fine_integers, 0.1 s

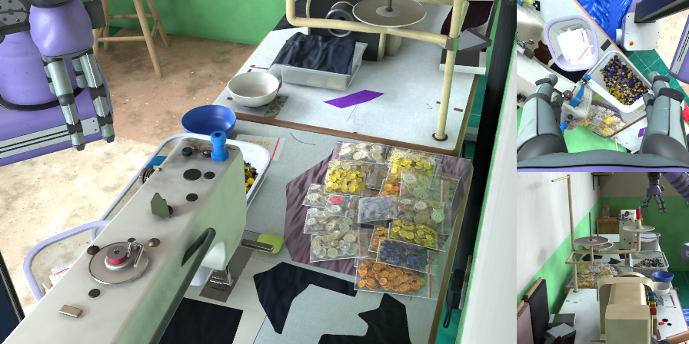R 83 -372 1075, 0 0 -100, 0 100 0, 126, tips 18 -74 147, 18 74 147, -18 74 147, -18 -74 147. Camera 6 -1165 1532, 30 74 -60, 91 -41 -5
8288,-37220,107478,0,-31409,-7,12610,1842,-7381,14669,1842,7362,14675,-1842,7362,14675,-1842,-7362,14675

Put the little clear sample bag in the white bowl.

8288,-37220,107478,0,-31409,-7,12610,1842,-7381,14669,1842,7362,14675,-1842,7362,14675,-1842,-7362,14675
